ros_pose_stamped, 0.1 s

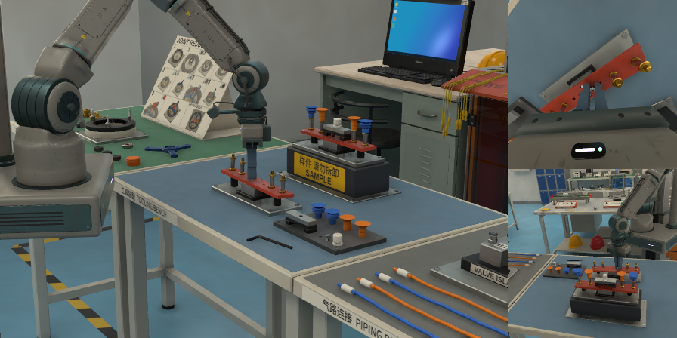R 494 136 60, 1 -1 -100, 3 100 -1, 8. Base. Camera 357 -1750 591, 7 96 -27, 100 -8 0
pose: {position: {x: 0.4939, y: 0.1364, z: 0.0603}, orientation: {x: 0.016, y: 1.000, z: -0.006, w: 0.003}}
gripper: {position: 0.0083}
base: {forward: 0.0000, left: 0.0000, turn_left: 0.000}

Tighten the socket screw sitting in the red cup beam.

pose: {position: {x: 0.4945, y: 0.1353, z: 0.0601}, orientation: {x: 0.016, y: 1.000, z: -0.006, w: 0.003}}
gripper: {position: 0.0232}
